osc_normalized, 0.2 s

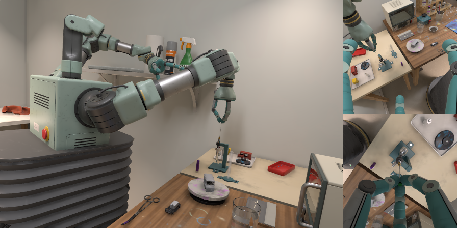R 589 -267 227, 0 0 -100, 48 -88 0, 1, tips 0 -8 146, 8 5 146, -7 4 147. L 452 -41 393, -5 -87 -49, -95 -11 29, 142, tips 0 82 147, 71 -41 147, -71 -41 147. Base. Camera -286 -778 370, 72 68 -14, 69 -71 9

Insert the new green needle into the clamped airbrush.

[0.000, 0.002, -0.181, 0.000, 0.000, 0.000, 0.83, 0.000, 0.000, 0.000, 0.000, 0.000, 0.000, 0.000, 0.000, 0.000, 0.000, 0.000, 0.000, 0.000, 0.000, 0.000, -1.00, 0.000, 0.000, 0.000, 0.000, 0.000, 0.000, 0.000, 0.000, 0.000, 0.000, 0.000, 0.000]
